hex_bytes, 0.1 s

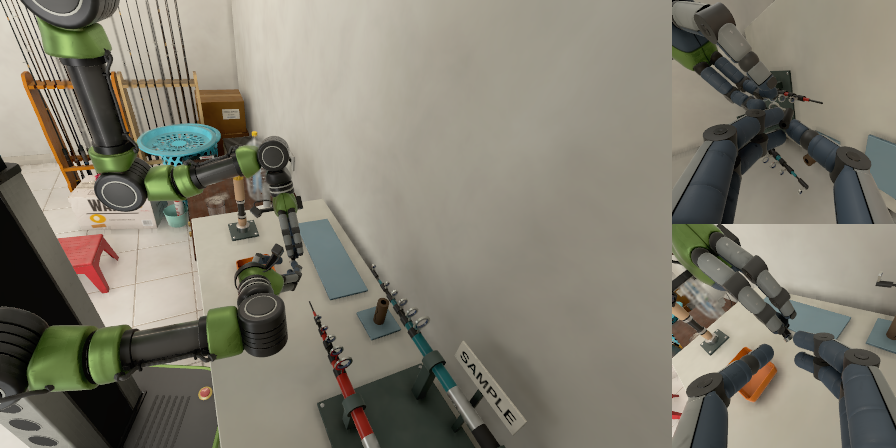R -69 541 539, 31 45 84, 88 20 -43, 19, tips 0 -19 146, 12 17 146, -12 17 146. L -50 540 590, 29 56 -78, 0 81 58, 0, tips 0 10 145, 12 -8 147, -12 -4 145. Base. Camera 747, 5 61 79, 100 -9 0

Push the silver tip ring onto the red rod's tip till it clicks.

800800800800800800D95800800800800800800800800800800800800800800800FFF800800800800800800800800800800800800
